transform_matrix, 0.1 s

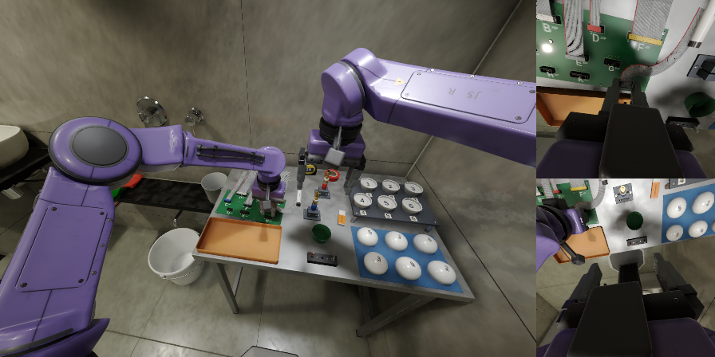R 455 -64 262, 0 0 -100, 0 -100 0, 94. L 533 72 44, 0 0 -100, -9 -100 0, 24. Camera 133 13 558, 73 11 -67, 15 -99 0
right matrix: 1.000 0.000 0.000 0.455 0.000 -1.000 0.001 -0.064 0.000 -0.001 -1.000 0.262; gripper: 0.094
left matrix: 0.996 -0.087 -0.003 0.533 -0.087 -0.996 -0.001 0.072 -0.003 0.001 -1.000 0.044; gripper: 0.024

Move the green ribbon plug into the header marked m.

left matrix: 0.996 -0.086 -0.003 0.532 -0.086 -0.996 -0.001 0.071 -0.003 0.002 -1.000 0.042; gripper: 0.000
